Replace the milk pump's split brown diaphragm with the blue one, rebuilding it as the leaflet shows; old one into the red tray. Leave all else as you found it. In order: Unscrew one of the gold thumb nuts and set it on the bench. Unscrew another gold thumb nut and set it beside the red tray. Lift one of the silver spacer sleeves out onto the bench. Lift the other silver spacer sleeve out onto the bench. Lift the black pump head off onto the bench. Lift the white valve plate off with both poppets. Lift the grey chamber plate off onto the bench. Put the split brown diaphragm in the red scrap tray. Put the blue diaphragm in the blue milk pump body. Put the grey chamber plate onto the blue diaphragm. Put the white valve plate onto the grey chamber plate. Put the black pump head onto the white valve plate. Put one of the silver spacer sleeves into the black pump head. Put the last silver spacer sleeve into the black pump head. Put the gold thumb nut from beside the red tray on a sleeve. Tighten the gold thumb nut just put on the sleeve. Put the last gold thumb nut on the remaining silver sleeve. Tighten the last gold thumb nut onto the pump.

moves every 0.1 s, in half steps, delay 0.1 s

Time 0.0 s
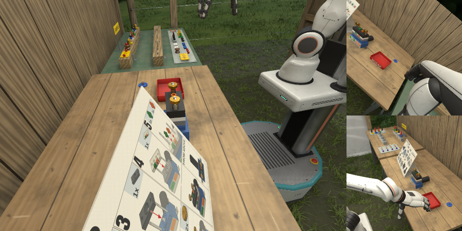C539 R555538492500600501402500481136t521485675i530648677m506649678r482650673l460647646e670481443

hold
R495502489t500506501i500494501m500494500r500494500l500496502
R485506472500502500500t500511501i500489501m500488500r500488500l500492504
R473512449500504500500t500511501i500488500m500488500r500488500
R462516429500504500500t500512500i500489500m500488500r500488500
R454520416500504500500t500512500i500488500m500488500r500488500l501497502
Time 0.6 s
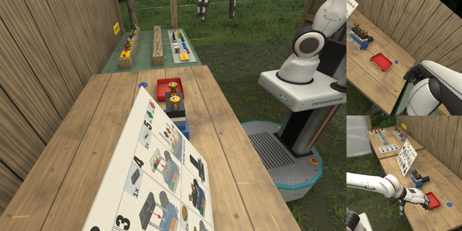C539 R550540484500600501402501483118t521496677i530635678m506637678r482637673l460640650e672481445

R451522410498506501500t500512500i500488500m500488500r500488500l501496502
R450522408499506503500t500512500i500488500m500488500r500488500
R452522407499504503500t500511500i500488500m500488500r500488500l500494503
R452520407499504503500t500510500i500488500m500488500r500488500l500492503
R451520410499506503500t500510500i500488500m500488500r500488500l500491503
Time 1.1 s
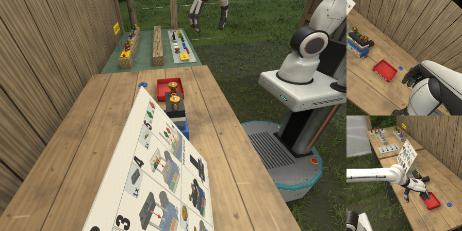C539 R537546459501600501401502487080t521515677i530615678m506617678r482617673l461633653e671480453

R450520408499506503500t500509500i500488500m500488500r500488500l500490501
R450522408497504503500t500509500i500488500m500488500r500488500l499492500
R450522408497504503500t500509500i500488500m500488500r500488500l500494499
R451522410498506501500t500509500i500495500m500490500r500495500l500492499
R451520410498506501500t500510500i500495500m500495500r500495500l500490499
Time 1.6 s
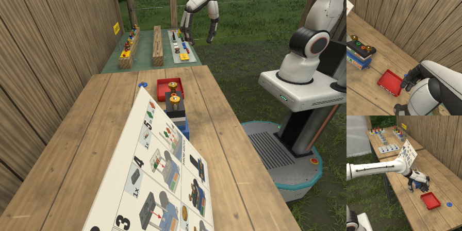C539 R523552434501600501400501493046t521530677i530596678m506597678r482598673l461616655e658478457

R450520408499506503500t500501500i500499500m500499500r500496500l500489500
R451520410497506503500t501512497i500490498m500495499l500488500
R451522410497504503500t500502500i500499500m500499500l500498500
R449522411499504503500t500503500l500496500
R449520411498506501500i500501501m500501500l500495500
